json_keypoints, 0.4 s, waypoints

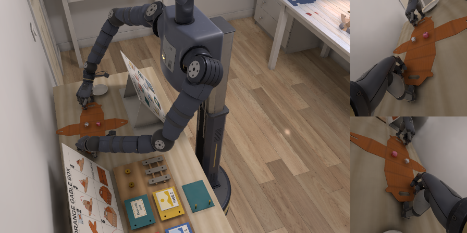R 457 -373 2, 9 11 -99, 61 78 14, 32, tips 15 14 108, 15 80 109, 6 44 74, -10 40 66, -21 39 60. L 527 -54 2, 4 -13 -99, -30 94 -14, 32, tips 16 -15 108, 15 -79 109, 6 -43 74, -10 -40 66, -21 -39 59. Base. Camera 547 1070 1271, -28 -65 -71, -92 40 -1
{"right": {"points": [446.4, -386.5, 120.4, 440.8, -393.8, -2.0, 472.7, -353.0, 5.2], "thumb": [15.1, 14.2, 107.8], "index": [15.5, 79.6, 108.8], "middle": [6.1, 43.5, 74.1], "ring": [-9.9, 40.2, 66.4], "little": [-21.4, 38.9, 59.7]}, "left": {"points": [521.5, -38.5, 120.6, 519.0, -29.8, -1.8, 534.7, -78.8, 5.4], "thumb": [15.8, -14.5, 108.0], "index": [15.5, -79.4, 109.0], "middle": [6.2, -43.5, 74.1], "ring": [-9.8, -40.1, 66.0], "little": [-21.2, -39.3, 59.2]}, "base": [0.0, 0.0, 0.000]}

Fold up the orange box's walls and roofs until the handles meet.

{"right": {"points": [447.5, -381.9, 122.2, 441.7, -389.3, -0.3, 474.0, -347.9, 7.1], "thumb": [15.9, 13.9, 108.7], "index": [15.4, 79.6, 108.8], "middle": [6.4, 43.4, 74.6], "ring": [-9.9, 40.3, 66.1], "little": [-20.7, 38.5, 60.3]}, "left": {"points": [520.0, -43.4, 122.0, 517.3, -34.5, -0.4, 533.6, -83.8, 6.8], "thumb": [15.1, -13.7, 108.9], "index": [15.2, -79.4, 108.9], "middle": [6.2, -42.9, 74.3], "ring": [-10.4, -40.2, 65.7], "little": [-20.5, -39.2, 59.2]}}
